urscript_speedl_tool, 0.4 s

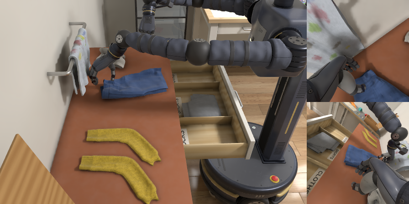R -11 692 1301, 0 100 0, -8 0 -100, 30, tips 15 24 124, 21 69 125, 4 70 125, -13 70 122, -28 71 109. L -214 736 1063, 2 100 0, 100 -2 8, 54, tips 15 -12 124, 21 -81 125, 4 -81 126, -13 -81 122, -27 -84 109. Base. Camera 1550, 0 63 77, 100 0 0

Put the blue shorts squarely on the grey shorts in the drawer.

speedl(in_tool([0.000, 0.000, 0.000, 0.00, 0.00, 0.00]), a=5) # right
rq_move(174) # right
set_thumb([0.000, 0.000, 0.000]) # right
set_index([0.000, 0.000, 0.000]) # right
set_middle([0.000, 0.000, 0.000]) # right
set_ring([0.000, 0.000, 0.000]) # right
set_little([0.000, 0.000, 0.000]) # right
speedl(in_tool([-0.003, -0.011, 0.049, -0.04, 0.00, 0.00]), a=5) # left
rq_move(111) # left
set_thumb([0.000, 0.000, 0.000]) # left
set_index([0.000, 0.000, 0.000]) # left
set_middle([0.000, 0.000, 0.000]) # left
set_ring([0.000, 0.000, 0.000]) # left
set_little([0.000, 0.000, 0.000]) # left
set_base([0.000, 0.000, 0.000])
